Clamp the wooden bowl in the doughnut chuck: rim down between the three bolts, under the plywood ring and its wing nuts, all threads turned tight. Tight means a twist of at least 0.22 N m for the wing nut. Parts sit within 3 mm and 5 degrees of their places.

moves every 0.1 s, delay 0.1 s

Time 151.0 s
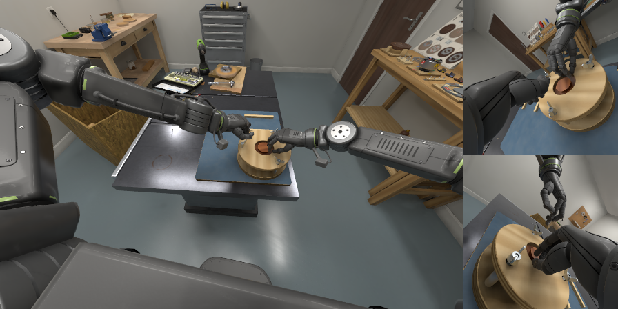C551 R537604340463591518418459539003t513532603i517548605m503549605r489549603l477551592e618553269 L509593343520597516424526441000t532447573i514451607m504460576r491463575l476462573e416524309

Lt491510496i500504499m501502494
Lt496503498i500503499m500501495
L502505500t498502499i500504499r500500499
L504515500m500500498l500500499
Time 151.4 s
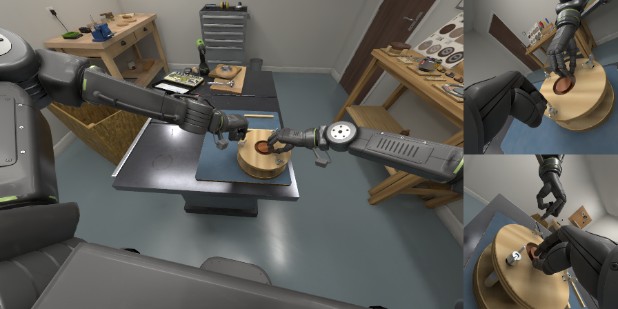C551 R537604340463591518418459539004t513532603i517548605m503549605r489549603l477551592e618553269 L509593343520597516424526441000t519462568i514458605m505463563r492466556l481467551e416525309

L505523500t499501499
Rt499474503 L504527500
L499522500
Rt499475504 L493514501
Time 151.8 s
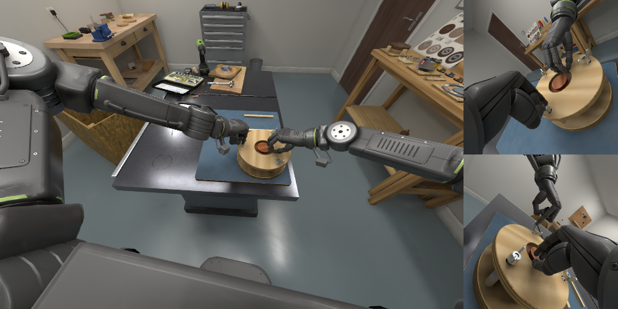C551 R537603340463591518418459539005t513531603i517548605m503549605r489549603l477551592e617553269 L510600344520597516424525441000t518463567i514460605m505464562r492466556l481467550e416532312

Rt499476504 L488506503
Rt499477503 L487502507
L489500511
L493500514
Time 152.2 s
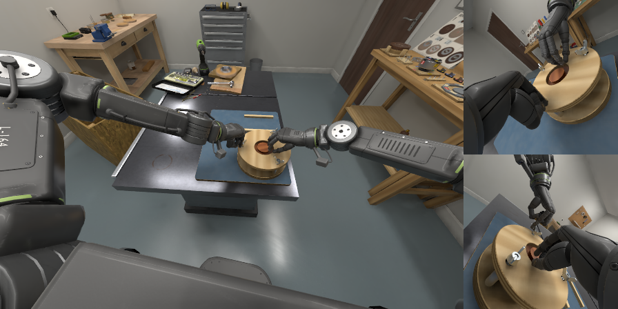C551 R537603341463591518418459539004t513532605i517548605m503549605r489549603l477551592e617553270 L507602345520597516424526441000t518463567i514460605m505464562r492466556l481467550e414533311

L497500516
L501500517
L506500515i500497501
Rt500476502 L511500512
